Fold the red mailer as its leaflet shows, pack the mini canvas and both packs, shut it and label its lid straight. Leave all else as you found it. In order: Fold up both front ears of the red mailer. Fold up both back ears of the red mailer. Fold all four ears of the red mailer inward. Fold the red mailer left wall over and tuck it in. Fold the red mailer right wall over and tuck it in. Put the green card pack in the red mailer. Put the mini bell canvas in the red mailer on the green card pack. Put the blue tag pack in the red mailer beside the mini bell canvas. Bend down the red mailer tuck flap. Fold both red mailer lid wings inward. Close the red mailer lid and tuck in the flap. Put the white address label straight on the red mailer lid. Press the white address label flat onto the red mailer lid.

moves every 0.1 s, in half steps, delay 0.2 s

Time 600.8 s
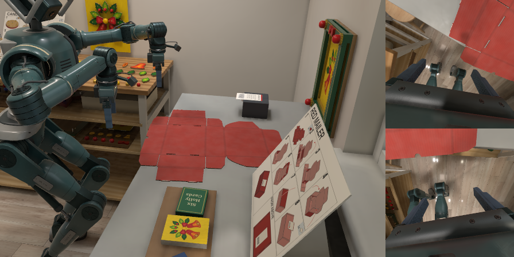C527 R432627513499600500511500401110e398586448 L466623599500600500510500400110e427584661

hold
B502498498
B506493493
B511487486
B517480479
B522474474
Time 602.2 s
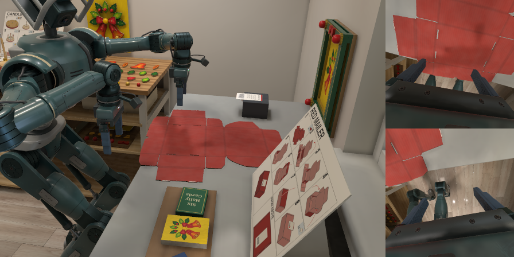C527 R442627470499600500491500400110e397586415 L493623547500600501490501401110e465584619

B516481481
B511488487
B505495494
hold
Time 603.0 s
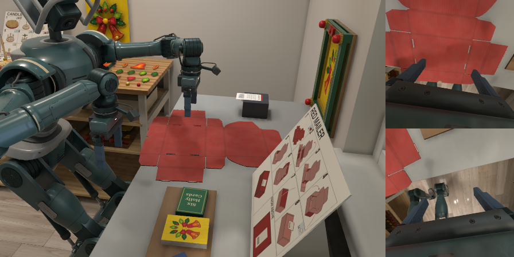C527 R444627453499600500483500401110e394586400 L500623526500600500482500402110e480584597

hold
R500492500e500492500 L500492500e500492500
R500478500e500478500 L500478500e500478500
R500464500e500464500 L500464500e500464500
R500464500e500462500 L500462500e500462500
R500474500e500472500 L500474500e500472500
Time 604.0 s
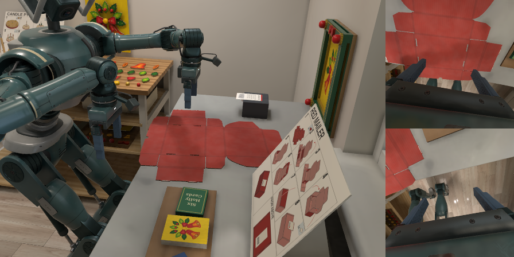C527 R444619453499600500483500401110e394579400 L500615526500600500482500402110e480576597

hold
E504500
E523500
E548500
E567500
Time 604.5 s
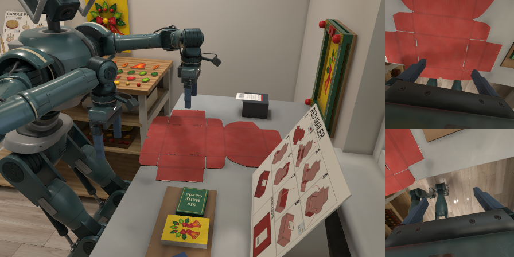C527 R444619453499600500483500401110e394579400 L500615526500600500482500402110e480576597

E564500
E543500
hold
hold
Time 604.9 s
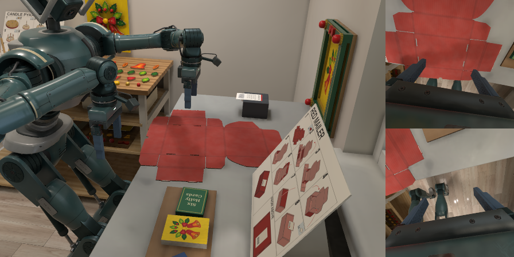C527 R444619453499600500483500401110e394579400 L500615526500600500482500402110e480576597

hold
hold
hold
hold
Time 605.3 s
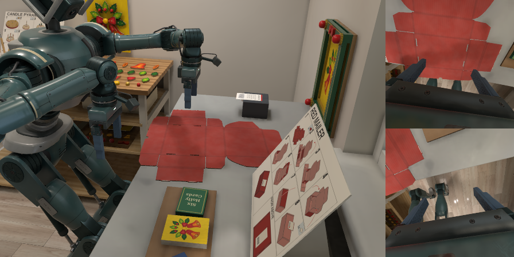C527 R444619453499600500483500401110e394579400 L500615526500600500482500402110e480576597

hold
L497500497498498501500
L494500494495496504500
L489500487492492507500e499500504
L483500480486488509500e499492509
L477498474481484513500e498490513
L471494469476480518500e497494518
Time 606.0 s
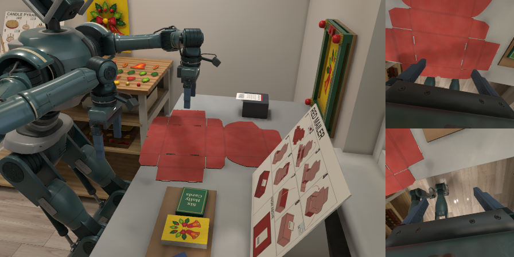C527 R444619453499600500483500401110e394579400 L499615525498600497485497401110e480576597

L465490463474476523500e497496518
L459484459471470528500e497498522
L455476454469464535500e495496525
L455466452467460542500e495494525
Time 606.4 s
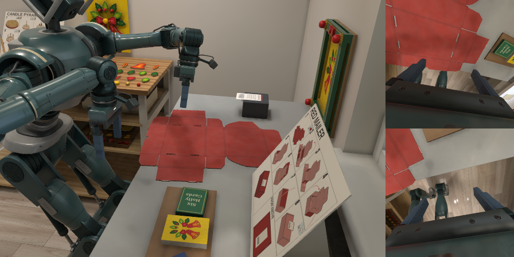C527 R444619453499600500483500401110e394579400 L493614518487597480501480402110e479575601

L456454449467454548500e494494527
L458442448468450557500e493494530
L463432451469446565500e492494532
L475420456470442575500e490494535
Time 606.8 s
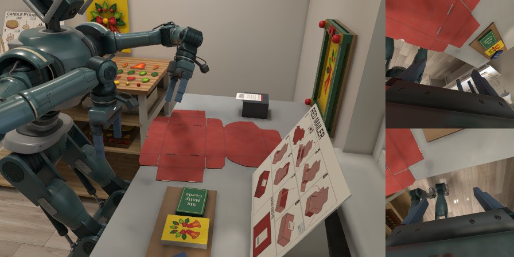C527 R444619453499600500483500401110e394578400 L483607508470583452538464415110e478573606

L491410461472438583500e490492533
L510404467475436590500e488496535
L528404476475436599500e487498538
L551408488476436607500e485496538
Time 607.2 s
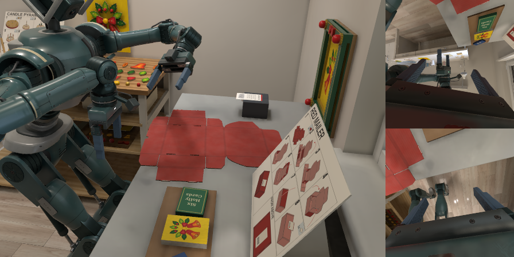C527 R444619453499600500483500401110e394579400 L478590498462550422584483448110e476571613

L571420500478434612500e485496537
L591436515477434617500e483494537
L605458531476436621500e481498540
L613484549475436624500e481500538
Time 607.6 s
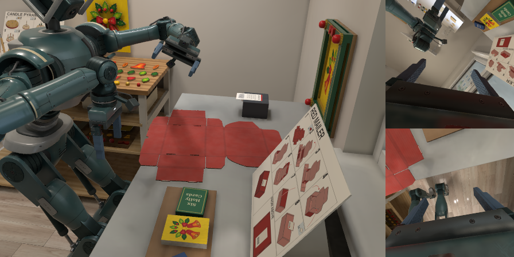C527 R444619453499600500483500401110e394579400 L488571495482512402587548490110e473570620

L613512564475434624500
L608540579475432622500
L594566589474432620500
L576588599475432617500
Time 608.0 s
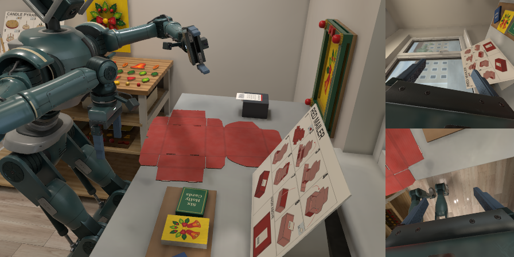C527 R444619453499600500483500401110e394579400 L511567505528499404516599504110e469569629

L552604607478430612500e476494531
L523616610480428607500e476496531
L498622610484428600500e478498528
L475620609489430594500e479500526
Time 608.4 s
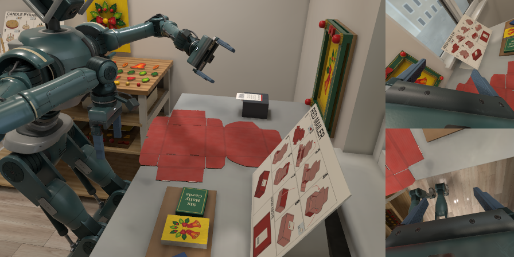C527 R444619453499600500483500401110e394579400 L527584525564525427440575474110e464569636

L452612604493432588500e478496524
L431602598497434581500e480498521
L420586591503438573500e481498519
L413572583507444567500
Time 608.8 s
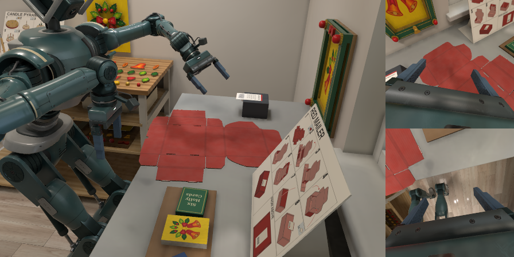C527 R444619453499600500483500401110e394579400 L523609549562566457430521432110e459569642

L410558573509450560500
L411544563511456553500
L417534554513462546500
L427524547512468538500
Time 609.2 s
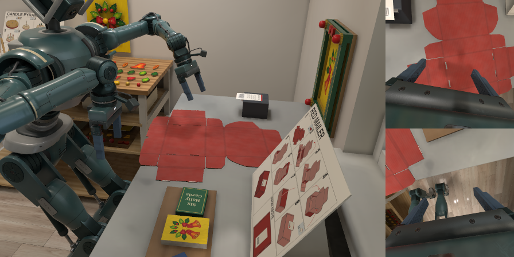C527 R444619453499600500483500401110e394579400 L505625567535592481461496408110e455570646

L438516537511474532500e492496507
L449508529511480526500
L463504521508484518500
L475504514506490511500
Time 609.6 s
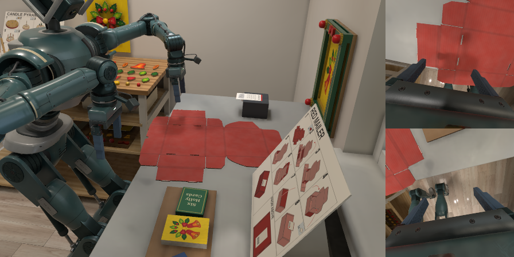C527 R444619453499600500483500401110e394579400 L489631577510599495487496401110e453570649

L488502508502496506500
hold
hold
R518510522500498500460 L501508497500500500460
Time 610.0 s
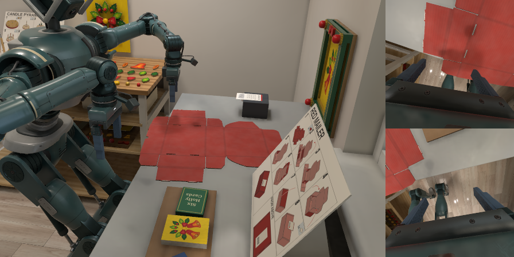C527 R444619453499600500483500401110e394578400 L483632581500600500495500400110e451570650

R536522545500496500460 L501516497502500499460
R555534566500494500460 L502526499502500499460
R563542578500494500460 L500530500500500500460
R568544585502494499460 L501532502500500500460
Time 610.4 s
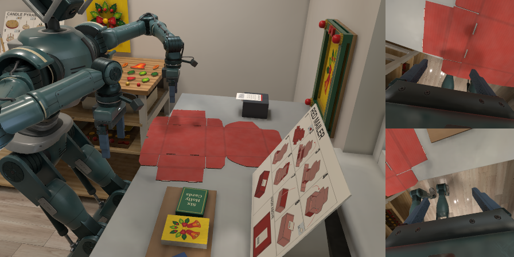C527 R447621458499600500485500401099e400579402 L483633581500600500495500400098e452571649

R570544586501494497460 L501530502500500500460
R570544586501492497460e598516563 L500532500500500500460
R570544586501492497460e593512571 L502532499500500500460
R569550583501494497460e580520573 L502532499500500500460e505506496
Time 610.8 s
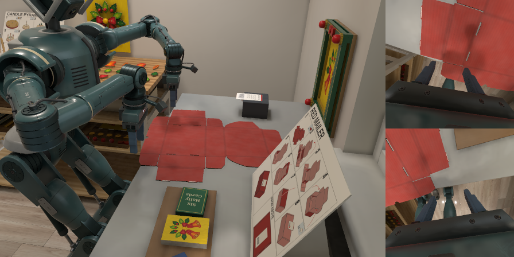C527 R462630475499600500489500401063e424583411 L483640581500600501495501400062e453573649

R562556574499494498460 L500530500500500500460
R539562548499494498464 L500524500500500500465
R518564522 L498520501
R506540504502500499500 L499510498
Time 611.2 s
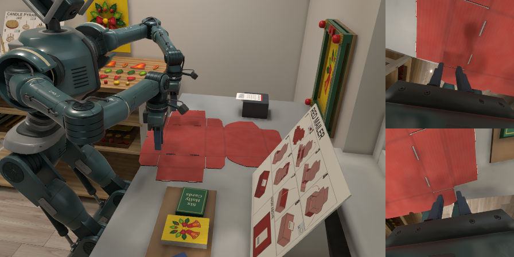C527 R476640492499600500494500400027e441587426 L483646581500600501495501400026e454575648

R503514501
L500500500
hold
R499502498 L500502500
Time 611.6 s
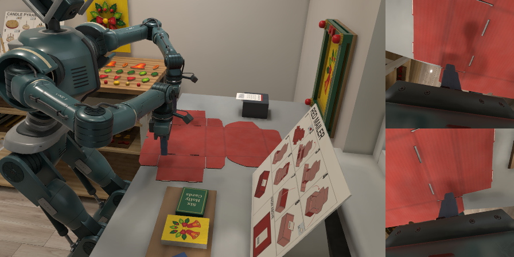C527 R478649495500600500495500400000e443591429 L483649580500600501495501400000e454576648

R499516498 L500516500
R500532500 L500532500
R500532500 L500532500
R500522500 L500522500
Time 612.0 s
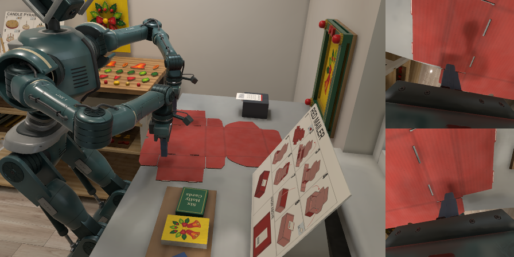C527 R478651495500600500495500400000e443592429 L483651581500600501495501400000e455576648

R498518501 L498518501
R498516501 L500516500
R500510500 L501510502
hold
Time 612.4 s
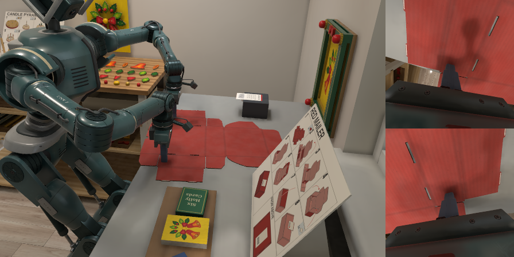C527 R478656495500600500495500400000e443595429 L483656581500600501495501400000e456578647

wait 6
L502506499
L502510499
hold
L503512501
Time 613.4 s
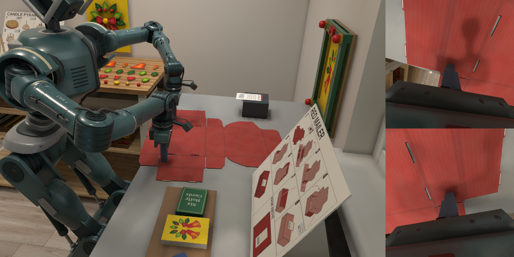C527 R478656495500600500495500400000e443595430 L483657581500600501495501400000e456579647

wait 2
R502510508500504500500 L517510507500504500500
R506510517500508500500 L534510514500508500500
R510510530500512500500 L555510526500510500500
R512510538500514500500 L567510531500514500500e508496491
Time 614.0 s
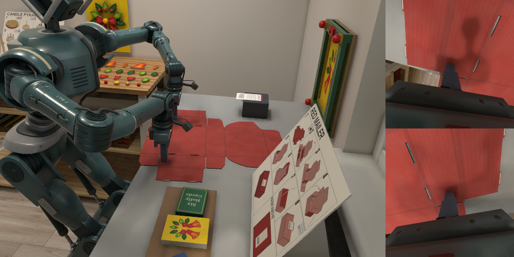C527 R479656495500600500493500400000e443595430 L484657581500600500493500400000e456579647

R514510536502512499500 L564510528500514500500
R509510527503510501500 L549510522500510500500
R507510515 L529510512
R502510508 L513510506
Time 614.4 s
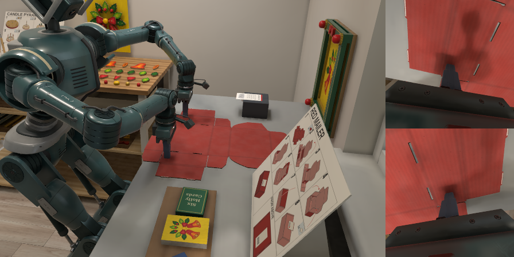C527 R481656502500600500485500401000e447596435 L496657586500600500484500401000e456578646

hold
hold
R501498504 L503498503
R499486498 L502486506
R492480469 L494480525
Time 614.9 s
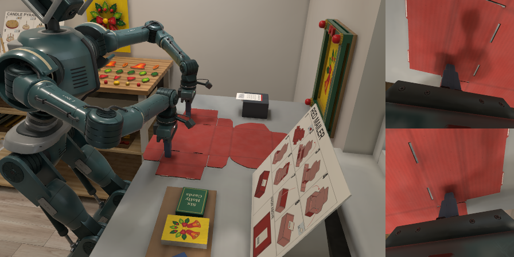C527 R481656503500600500483500401000e448596436 L498657587500600500483500402000e457578646

R478482440 L479480545
R463492438 L462492544
R450498455 L449502531
R441506479 L445510520
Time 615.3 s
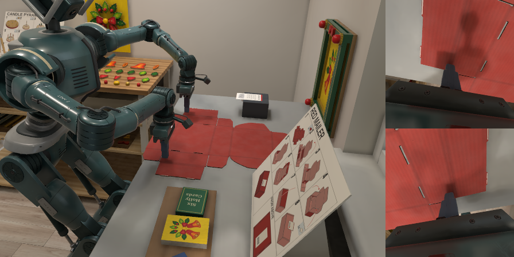C527 R478653495500600500483500401000e444594431 L495654594500600500483500401000e452578650

R441514498 L449514512
R462522506 L470520505
R487524506 L489524499
R501516515 L498518486e514496491
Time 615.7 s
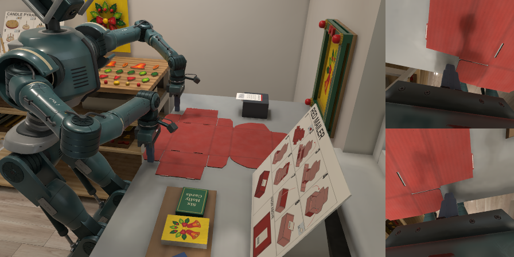C527 R466654491500600500483500401000e437594423 L485656598500600500483500401000e443579656

R503506522 L497506478
R504500520 L498500480
R504494511 L498494488
R502480508 L499482490
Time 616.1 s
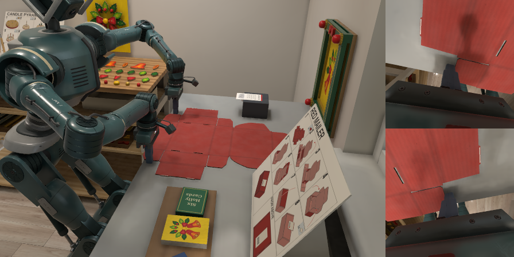C527 R466657494500600500483500401000e438596425 L484658595500600501483501401000e445579656

R503466510 L498470488
R503460516 L497462484
R503464516 L497462484
R501482504 L499482498
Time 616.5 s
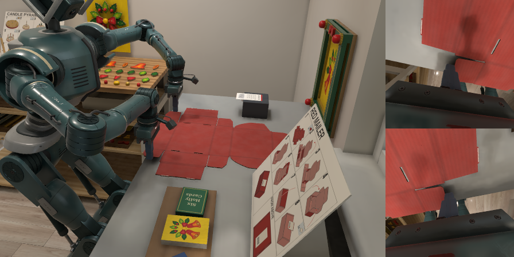C527 R466652495500600499483499402000e439595425 L484654595500600502483501401000e445579655

R498506488 L502508514
R498530482 L504530518
R499542490 L503540510
R501534502 L501534496
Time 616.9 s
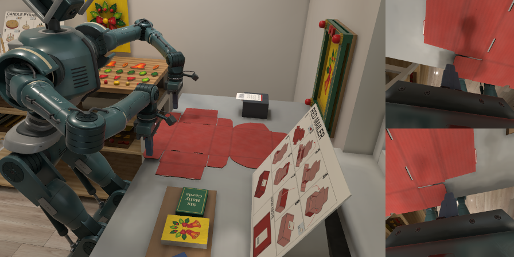C527 R466650494500600500483500401000e439593425 L484652596500600500483500401000e444578656

R502514514 L498516486
R503490516 L497490484
R503470516 L497468484
R505456522 L497456478
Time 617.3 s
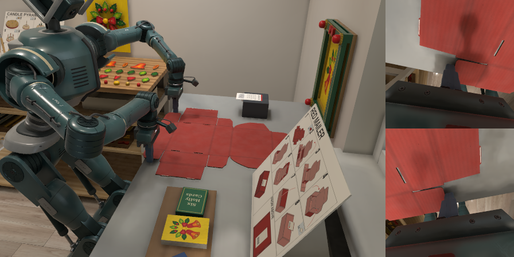C527 R466656494500600499483499401000e439596425 L484657595500600501483501401000e445580655

R505454528 L495456472e511480490
R505458536 L493458465
R508462544 L493462458
R509468552 L490470451
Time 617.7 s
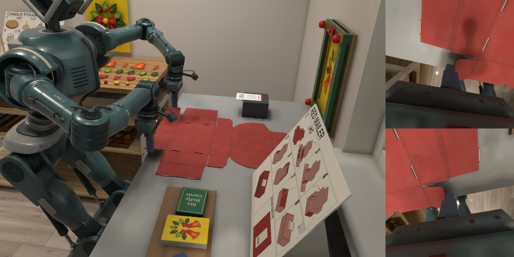C527 R467647498500600499483499401000e441593427 L483648592500600501483501401000e446577655

R510478558 L490478444
R510486558 L490484442
R510492558 L490492442
R510502556 L490504444
